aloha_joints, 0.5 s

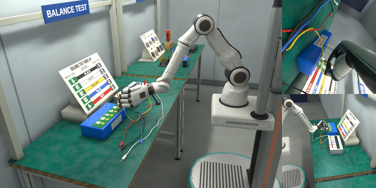R joints -12 29 124 -8 -66 -53, 736 200 120, 98 -8 -21, 8 100 1, 0, tips 25 53 155, 26 78 157, 9 64 89, -14 61 79, -31 59 72. Torso joints 467. Base. Camera 229 1411 756, 26 -87 -42, -96 -26 -5
[-0.204, 0.513, 2.161, -0.132, -1.150, -0.929, 0.00, 0.025, 0.053, 0.155, 0.026, 0.078, 0.157, 0.009, 0.064, 0.089, -0.014, 0.061, 0.079, -0.031, 0.059, 0.072, 0.467, 0.000, 0.000, 0.000]

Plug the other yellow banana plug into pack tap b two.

[-0.204, 0.535, 2.157, -0.120, -1.169, -0.933, 0.00, 0.026, 0.060, 0.151, 0.027, 0.072, 0.154, 0.009, 0.064, 0.089, -0.015, 0.062, 0.079, -0.030, 0.059, 0.073, 0.467, 0.000, 0.000, 0.000]
